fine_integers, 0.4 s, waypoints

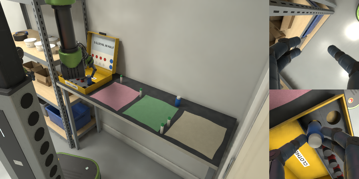R 434 -96 96, 0 0 -100, -74 67 0, 25, tips 0 -21 145, 12 20 147, -12 21 147. L 269 251 82, 47 8 -88, -87 -15 -48, 50, tips 0 34 145, 12 -32 147, -12 -32 147. Base. Camera -578 -662 718, 82 19 -54, 24 -97 2
43436,-9600,9630,12675,-28716,-19,2488,0,-2136,14515,1152,2037,14692,-1151,2085,14659,26871,25080,8210,-20847,17552,-4453,4955,0,3417,14538,1151,-3248,14673,-1152,-3248,14673,0,0,0

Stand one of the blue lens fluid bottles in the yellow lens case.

43548,-9689,9230,12673,-28730,-17,1003,0,-1265,14235,1151,1240,14400,-1151,1388,14460,26863,25063,8215,-20841,17548,-4454,4990,0,3443,14542,1152,-3283,14678,-1152,-3283,14678,-12,-9,0
